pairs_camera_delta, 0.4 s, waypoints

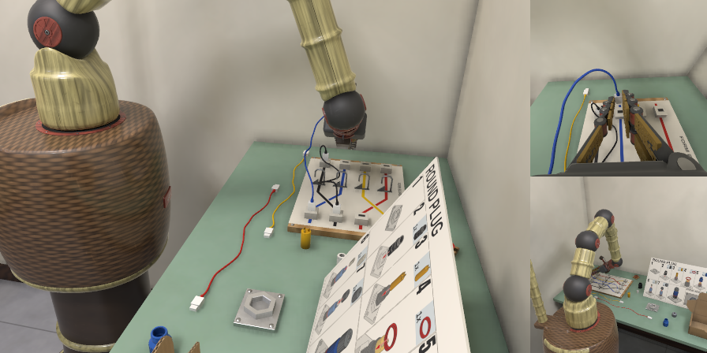R 209 -97 1144, 19 13 97, 97 10 -21, 15. Camera 531, 0 -89 -45

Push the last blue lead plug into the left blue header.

position x=+1 y=+21 z=+10 rotation rx=+1.3 ry=+2.8 rz=+1.1 grip=-14
